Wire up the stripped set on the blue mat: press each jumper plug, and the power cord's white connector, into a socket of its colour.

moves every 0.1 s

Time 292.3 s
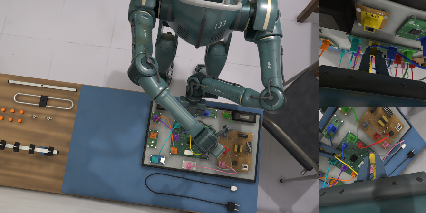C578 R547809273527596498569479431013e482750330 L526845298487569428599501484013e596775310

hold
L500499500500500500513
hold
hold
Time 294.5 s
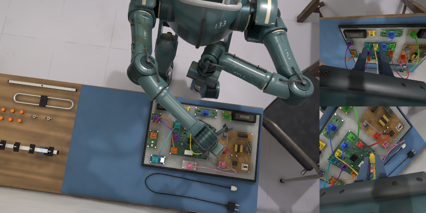C578 R546809273526596497570479432013e481749330 L532808329486595471591501459026e609754314

R488502529490494506500 L509469520507517496500
R486504533488492507500 L512466518503518498500
R484508535487491509500 L516467510498518501500
R483511535487490511500 L519469500495518504500
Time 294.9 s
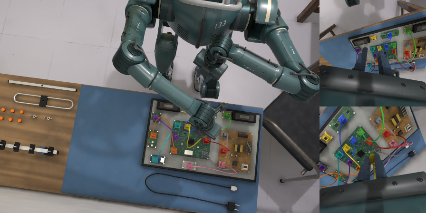C578 R540811287518597482579475444013e471736336 L537793337483597482576501436026e615750317

R484513534487489512500e500469520 L522476488494517506500
R485515532488488512500e507471519 L523484479494517507500
R486516530487489511500 L524492473495517507500
R487517528486490510500 L526496469496518507500
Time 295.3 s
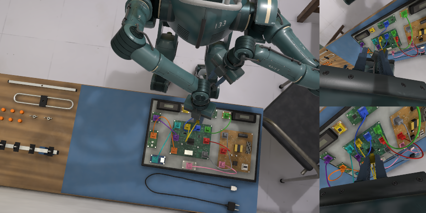C578 R534816299508594468589479460013e473724344 L545785331471593479560501420026e634757323

R488517525485491510500 L532498470498518506500
R488518522485492511500 L539498473499518504500
R489520520485494511500e529501501 L541493478498515502500
R490522519485494511500e521517486 L540485482497512500500
